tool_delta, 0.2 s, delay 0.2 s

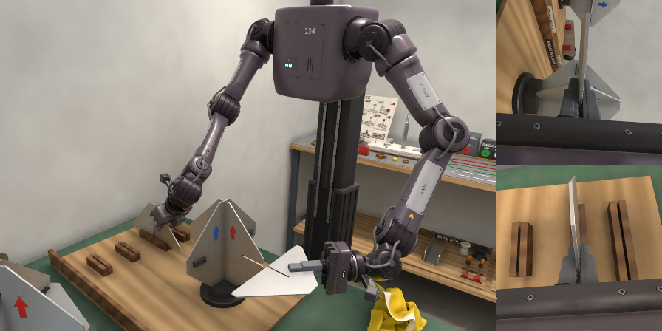R -259 554 1012, -49 76 42, 64 0 77, 3. L 113 485 697, -99 0 -13, 0 -100 0, 3. Base. Camera 634, 1 33 95, 100 -2 0

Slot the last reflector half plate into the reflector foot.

R516501481500500500497 L500501500500500500497 B500500500
